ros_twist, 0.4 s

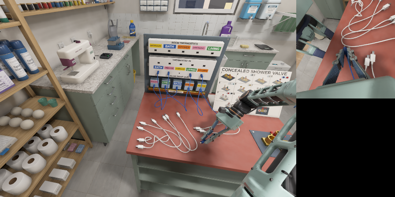R 418 -93 49, -34 54 -77, 85 52 -2, 13. Base. Camera 4 149 636, 76 13 -64, 17 -99 0

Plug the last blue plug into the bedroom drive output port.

twist: {linear: {x: 0.156, y: 0.076, z: 0.123}, angular: {x: -0.39, y: 0.11, z: -0.86}}
gripper: {position: 0.000}
cmd_vel: {linear: {x: 0.000, y: 0.000}, angular: {z: 0.000}}
